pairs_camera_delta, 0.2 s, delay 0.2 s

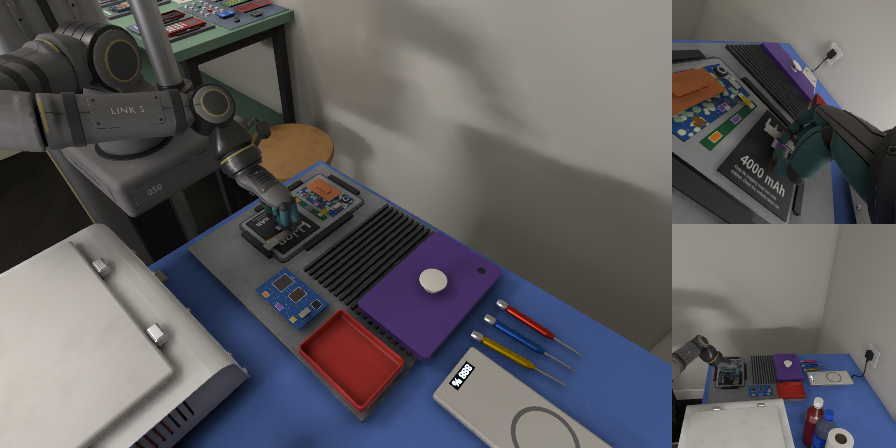R -86 6 673, 11 74 67, 70 42 -58, 3, tips 15 27 91, 16 46 91, 6 38 55. Base. Camera 501, -3 -70 -71

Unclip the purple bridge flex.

position x=+0 y=+3 z=+2 rotation rx=+0.0 ry=+0.0 rz=+0.1 grip=+9 thumb thumb_x=+0 thumb_y=-7 thumb_z=+0 index index_x=-1 index_y=+9 index_z=+1 middle middle_x=+0 middle_y=+0 middle_z=+0 | base forward=+0 left=+0 turn_left=+0.0
